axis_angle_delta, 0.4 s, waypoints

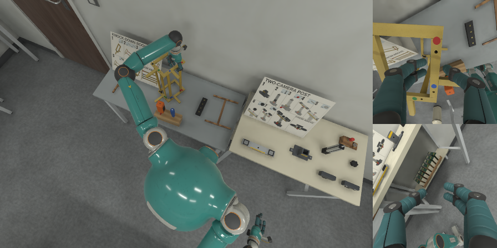R 120 -469 74, 81 -6 -58, -46 -69 -56, 34, tips 0 -26 145, 12 25 146, -12 25 146. L 463 478 348, 0 6 -100, -17 -98 -6, 31, tips 0 25 145, 12 -24 146, -12 -24 147. Base. Camera -40 -12 1295, 26 20 -94, 64 -77 1

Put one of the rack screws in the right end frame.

right gripper: 3.4; thumb: 0.0 0.0 0.0; index: 0.0 0.0 0.0; middle: 0.0 -0.1 0.0
left position: 0.0 0.0 2.7; gripper: 3.2; thumb: 0.0 0.1 0.0; index: 0.0 0.0 0.0; middle: 0.0 0.0 0.0
base: 0.0 0.0 0.0
